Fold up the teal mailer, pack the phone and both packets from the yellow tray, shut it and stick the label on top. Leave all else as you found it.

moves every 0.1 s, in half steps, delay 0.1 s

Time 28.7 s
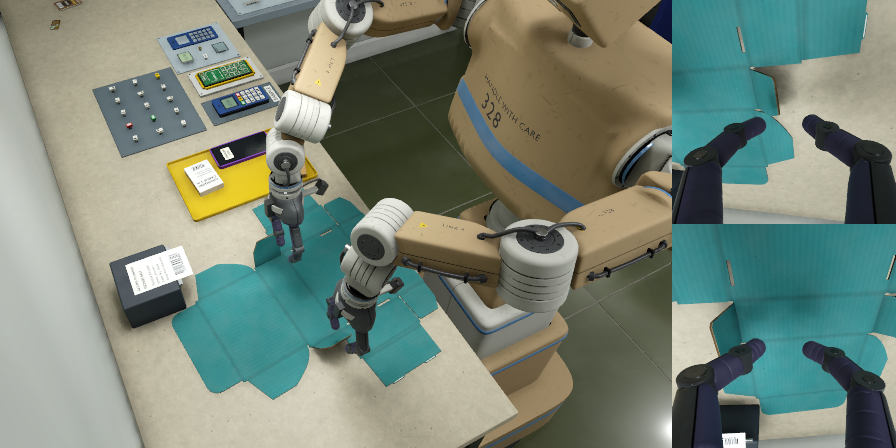C551 R476735426501598479546480414033t500475646i500525646e499647491 L506736377481598511555520419032t500525646i500476647e570655350

R456482548451520464500 L498500512550466525500
R454502560466514476500 L509526493537474521500
R457526563483508487500 L519552479523484513500
R478540536493502495500 L508556495
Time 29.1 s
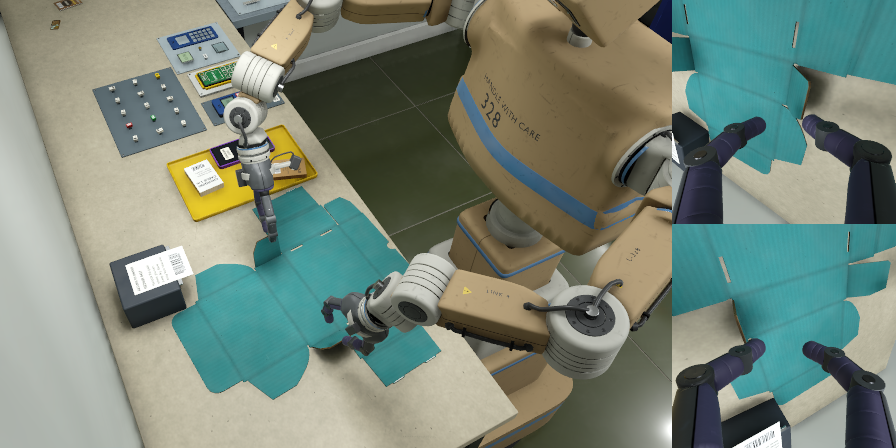C551 R467734435516586452529449419033t500475646i500525646e493655510 L505739379462587532564550442032t500525646i500476647e583668337

R497542507 L492542516
R506526496 L490520520502500501500
hold
hold
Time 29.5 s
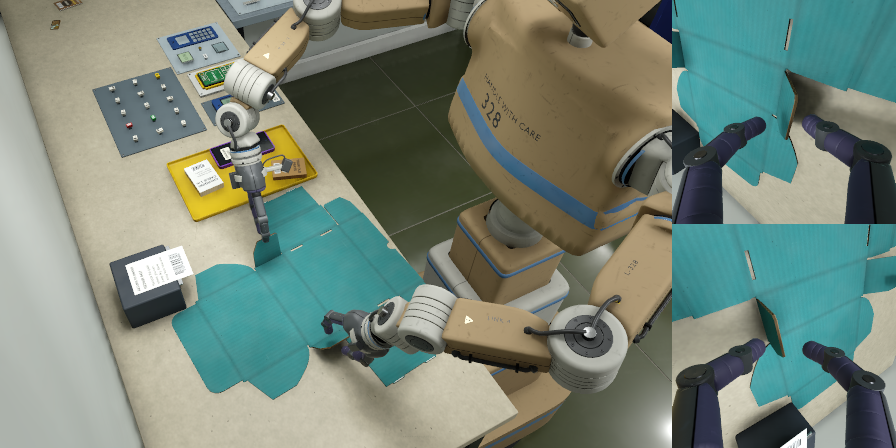C551 R465742438517585450528447420033t500475646i500525646e493659510 L504747380460585535564553444032t500525646i500476647e582672339

hold
hold
hold
R504498501 L500498500
hold
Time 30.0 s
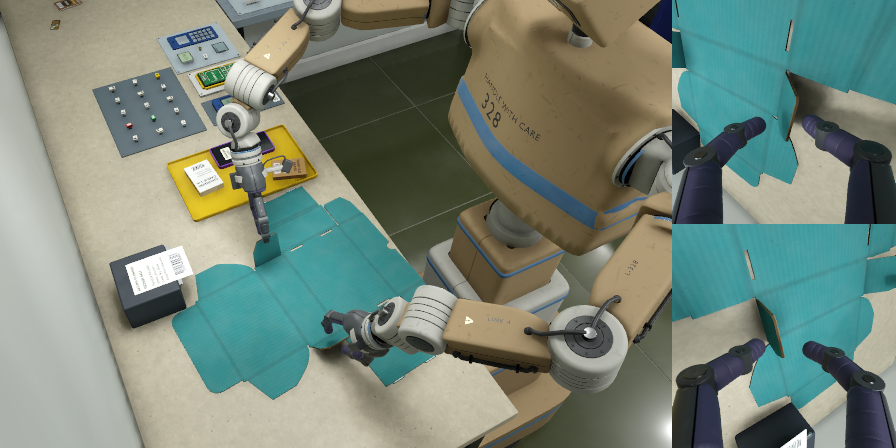C551 R465741438517585450528447420033t500475646i500525646e493659510 L504747380460585535564553445032t500525646i500476647e582672338

hold
hold
R509500493498500499500 L492488514501500503500
R515502484494500498500 L485478528502500505500
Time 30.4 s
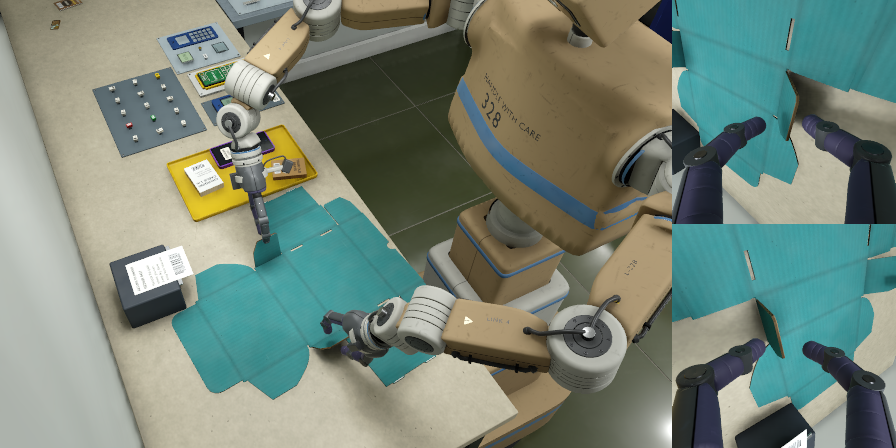C551 R466742437517585450528447420033t500475646i500525646e493660510 L503746381460584535564554445032t500525646i500476647e582672339

R512500492483500494500 L484474530511500515500e503502497
R505496504469500491500 L488474525521500523500e526516482
R507492503464500488500 L493480523525500529500e538534478
R514490492464500488500 L493484523525500529500e537546486
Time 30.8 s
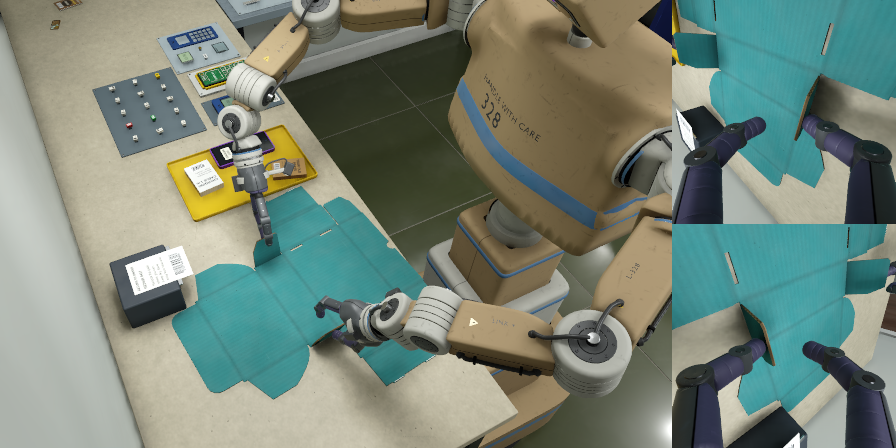C551 R467742436521575438525434429033t500475646i500525646e493664514 L500742387450575543557566451033t500525646i500476647e584673337

R516494485468500488500 L491492522522500526500
R517498483474502490500 L490498522517500522500
R520504476491502496500 L484504526507500509500
R525508467509500504500 L479508533494500493500
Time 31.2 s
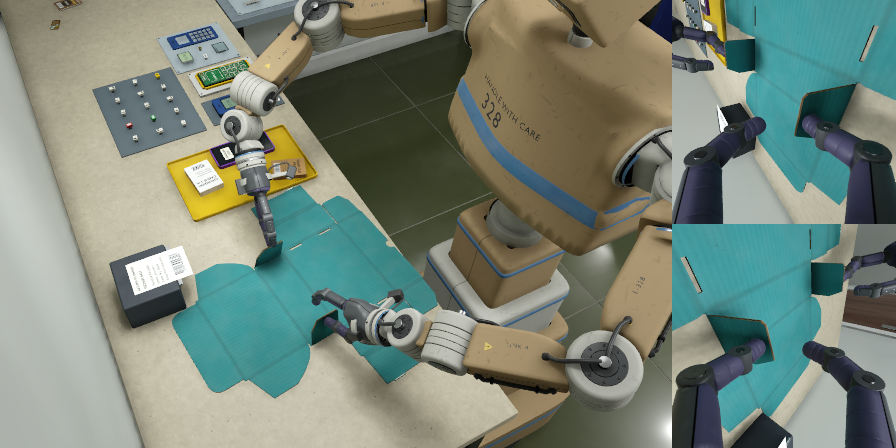C551 R471741431526560424519420443033t500475646i500525646e494673519 L496741392439560553545580461033t500525646i500476647e590683337

R528516459522500509500 L474516539484500481500
R528524461532500512500 L472524539478500474500
R524528466536500513500 L476530534474500473500t500501500
R520530471536500513500 L481530527474500473500
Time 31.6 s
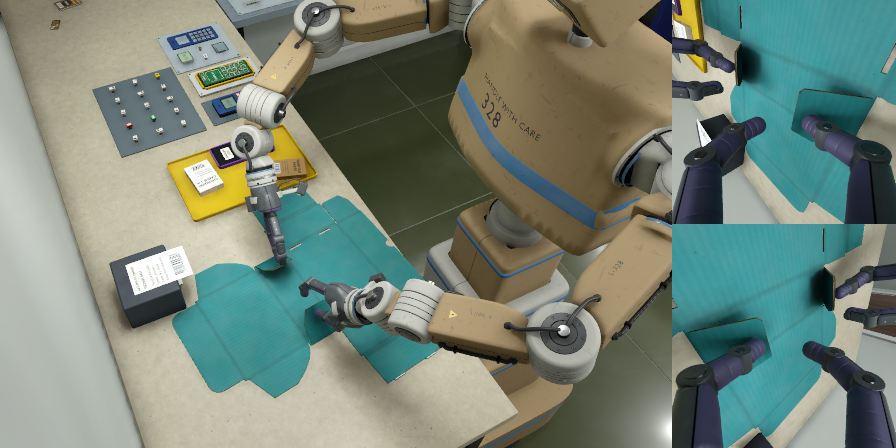C551 R476747423521576438525435428033t500475646i500525646e494669507 L491747400451576543557565450032t500525646i500476647e575678349

R513526482526500510500 L489526517481498478500
R509518488517500506500 L494518511488498487500
R507510494509500504500 L500510506494500493500
R506500502505500504500 L504498501496502499500
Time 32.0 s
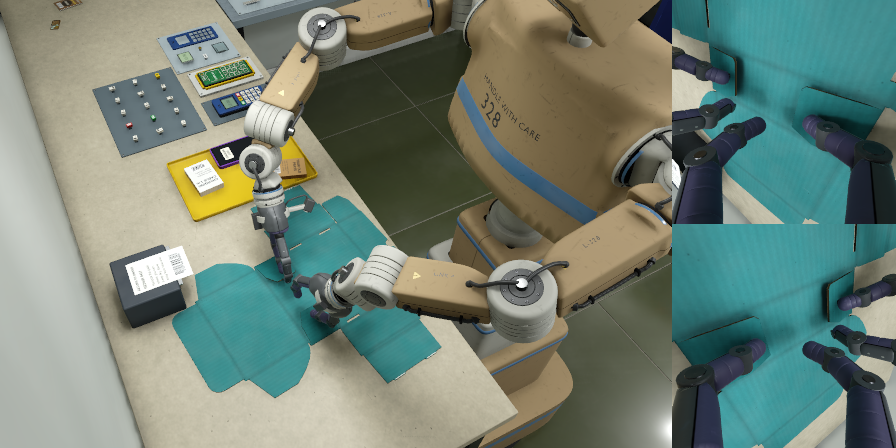C551 R477752420518584449528446420033t500475646i500525646e496668499 L489752402460584535564554445033t500525646i500476647e567676358

R499476519507492511500e493470502 L518476492487510499500
R495454535511482517500e491444507 L531456482477518498500
R492452544516476521500 L538454474473522492500
R491466546522476521500 L541466471473522487500
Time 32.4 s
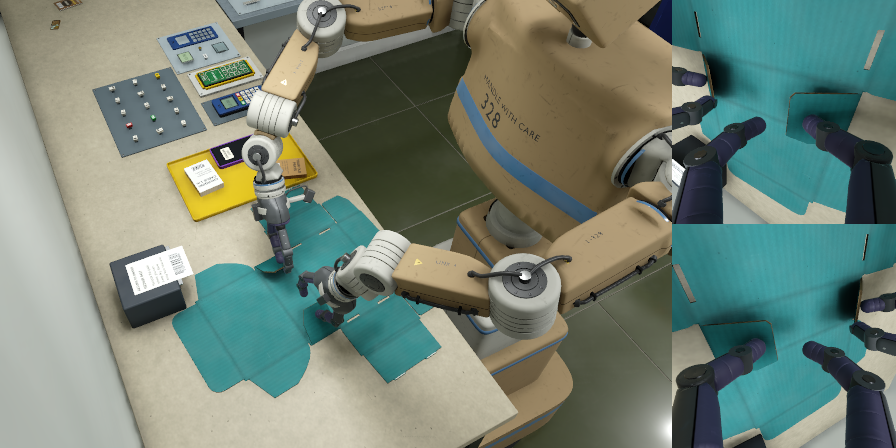C551 R476745426513590458542457420033t500475646i500525646e495658500 L494746399466590527558543431033t500525646i500476647e566668357

R487482544526480521500 L539480472472520483500
R489490541530484522500 L535490470469516480500
R490502532533492521500 L528502476468510477500
R493510523531500520500 L521510484469502480500
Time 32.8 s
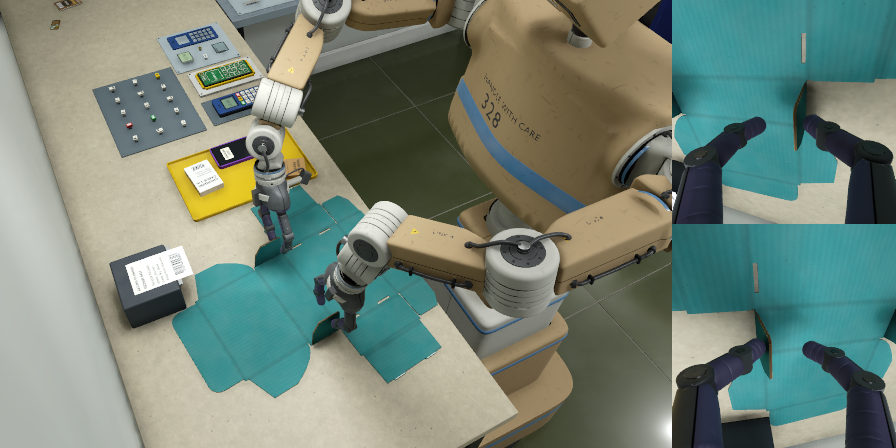C551 R472744435502598478556481419033t500475646i500525646e497651495 L501744392481598510554519418033t500525646i500476647e562661364

R498508512520502514500 L514508492480498486500
hold
hold
hold
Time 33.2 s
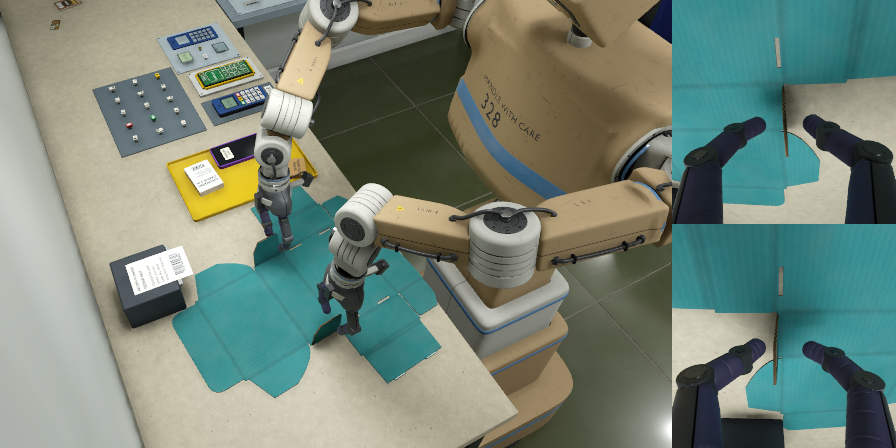C551 R471746437496599487556491418033t500475646i500525646e499651490 L502746391487599501555508417033t500525646i500476647e559660371

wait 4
Rt500505500i500496500 Lt500495500i500505500
hold
Rt500505500i500495500 Lt500495500i500505500
Rt500505500i500496500 Lt500495500i500505500
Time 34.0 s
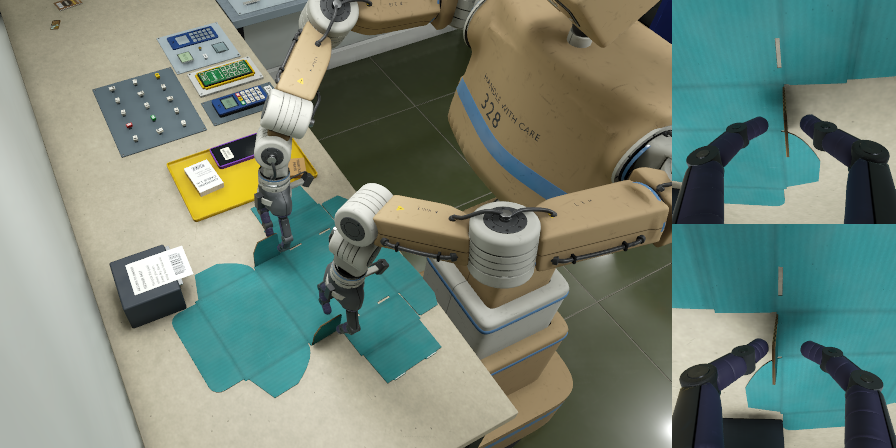C551 R471746437496599487556491418025t500479646i500521646e499651490 L502746391487599501555509417025t500521646i500480647e559660371

Rt500505500i500496500 Lt500495500i500505500
Rt500505500i500496500 Lt500495500i500505500
Rt500505500i500496500 Lt500495500i500505500
Rt500505500i500496500 Lt500495500i500505500
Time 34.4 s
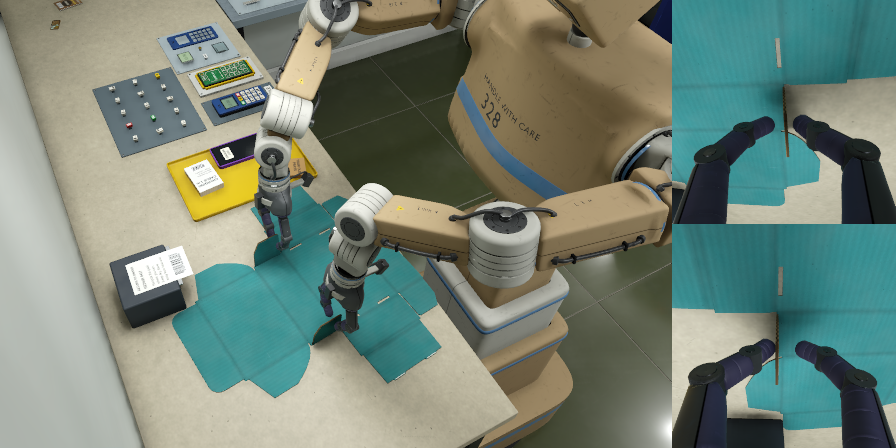C551 R471746437496599487556491418016t500485646i500517646e499651490 L502746391487599501555509417015t500516646i500485647e559660371

Rt500505500i500496500 Lt500495500i500505500
Rt500505500i500495500 Lt500495500i500505500
Rt500505500i500495500 Lt500495500i500506500
Rt500505500i500495500 Lt500495500i500506500
